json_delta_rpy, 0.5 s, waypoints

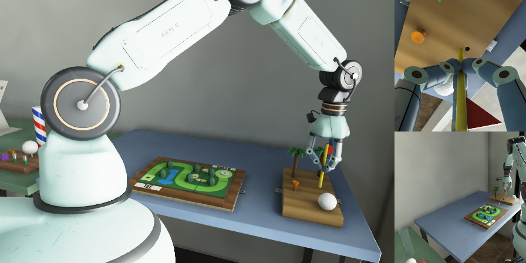R 204 -557 113, 1 0 -100, -30 -95 0, 3, tips 0 -8 147, 8 5 147, -10 6 146. Base. Camera -491 -199 410, 96 0 -29, 1 -100 4

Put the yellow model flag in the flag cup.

{"arm": {"position": {"x": 74.1, "y": 174.1, "z": 19.5}, "rotation": {"roll": -0.5, "pitch": 0.1, "yaw": 0.1}, "grip": 0.00, "thumb": {"thumb_x": 0.0, "thumb_y": 7.7, "thumb_z": -3.9}, "index": {"index_x": -8.9, "index_y": -5.0, "index_z": -5.3}, "middle": {"middle_x": 8.0, "middle_y": -4.8, "middle_z": -3.9}}, "base": {"forward": 0.0, "left": -0.1, "turn_left": 0.0}}
